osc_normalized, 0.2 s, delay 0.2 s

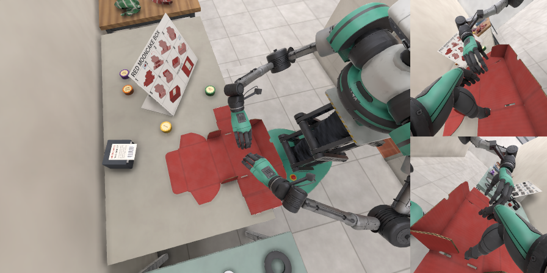R 495 -30 851, -2 18 -98, -6 98 18, 96, tips 15 -10 123, 21 104 125, 4 104 125, -13 105 121, -28 102 103. L 492 129 874, 10 -27 -96, -28 92 -28, 75, tips 15 -3 125, 21 -93 126, 4 -93 125, -12 -94 122, -27 -94 107. Base. Camera 717 282 1639, -6 -40 -91, -98 22 -3

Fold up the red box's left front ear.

[0.010, 0.026, -0.140, -0.044, -0.010, -0.019, -1.00, 0.000, 0.000, 0.000, 0.000, 0.000, 0.000, 0.000, 0.000, 0.000, 0.000, 0.000, 0.000, 0.000, 0.000, 0.000, -0.194, 0.053, 0.037, -0.152, -0.071, 0.112, -0.59, 0.000, 0.000, 0.000, 0.000, 0.000, 0.000, 0.000, 0.000, 0.000, 0.000, 0.000, 0.000, 0.000, 0.000, 0.000, 0.000, 0.000, 0.000]
